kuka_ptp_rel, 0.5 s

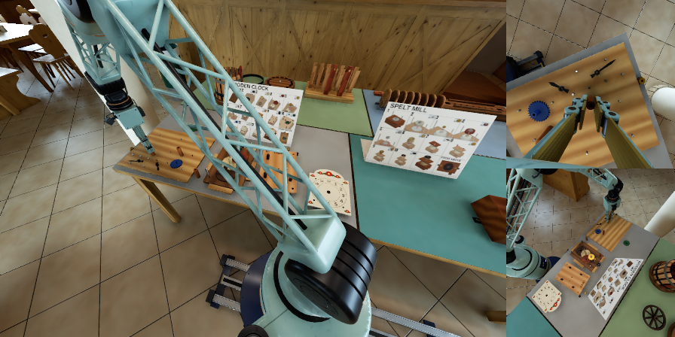R joints -21 49 81 0 49 -83, 879 322 59, 0 0 -100, 97 23 0, 18. Torso joints 36. Base. Head -30 50. Camera 47 172 671, 55 -32 -77, -50 -87 0

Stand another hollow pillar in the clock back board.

PTP_REL {A1 1.10, A2 -7.59, A3 8.99, A4 0.24, A5 -1.48, A6 1.67}
GRIP(9.5)
